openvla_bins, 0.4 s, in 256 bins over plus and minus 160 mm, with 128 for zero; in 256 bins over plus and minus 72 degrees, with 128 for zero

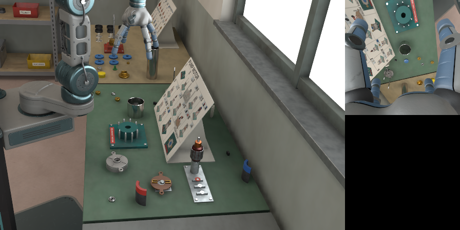R -141 -261 1517, -8 86 50, -59 -45 67, 160, tips 0 -93 158, 93 0 158, 0 93 158, -93 0 158. Base. Camera 919, 8 -86 -50

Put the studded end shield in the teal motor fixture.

128 128 129 128 128 128 255 128 128 128 128 128 128 128 128 128 128 128 128 163 127 124
